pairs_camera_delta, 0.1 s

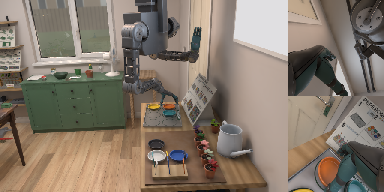R 202 59 1890, 13 92 37, 98 -18 12, 96, tips 15 -16 121, 21 110 122, 4 111 123, -12 111 119. L 360 -424 1652, -20 -7 -98, -22 98 -2, 96, tips 15 12 123, 21 -106 124, 4 -106 125, -13 -107 122. Base. Camera 1688, -4 -93 -36

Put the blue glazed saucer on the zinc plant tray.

R: position x=-2 y=-6 z=-46 rotation rx=-0.4 ry=+2.0 rz=+0.9 thumb thumb_x=+0 thumb_y=-3 thumb_z=-1 index index_x=+0 index_y=+3 index_z=-1 middle middle_x=+0 middle_y=+3 middle_z=-1 ring ring_x=+0 ring_y=+3 ring_z=-2 | L: position x=+0 y=+0 z=+0 | base forward=+0 left=+0 turn_left=+0.0
